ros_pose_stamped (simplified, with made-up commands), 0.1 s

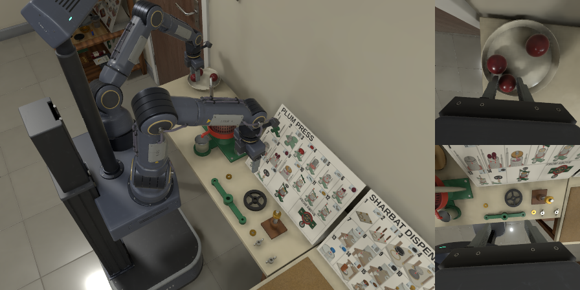R 359 -305 242, 0 0 -100, -1 -100 0, 74. L 536 378 35, 0 0 -100, -1 -100 0, 39. Base. Camera -111 -887 1236, 33 54 -78, 85 -53 -1
right_pose: {position: {x: 0.3592, y: -0.3048, z: 0.2420}, orientation: {x: 1.000, y: -0.004, z: 0.000, w: 0.000}}
right_gripper: {position: 0.0743}
left_pose: {position: {x: 0.5357, y: 0.3777, z: 0.0354}, orientation: {x: 1.000, y: -0.005, z: 0.001, w: 0.000}}
left_gripper: {position: 0.0391}
base: {forward: 0.0000, left: 0.0000, turn_left: 0.000}

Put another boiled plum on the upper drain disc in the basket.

right_pose: {position: {x: 0.3591, y: -0.3048, z: 0.2420}, orientation: {x: 1.000, y: -0.004, z: 0.000, w: 0.000}}
left_pose: {position: {x: 0.5358, y: 0.3774, z: 0.0496}, orientation: {x: 1.000, y: -0.003, z: 0.000, w: 0.000}}
left_gripper: {position: 0.0362}
base: {forward: 0.0000, left: -0.0001, turn_left: 0.000}
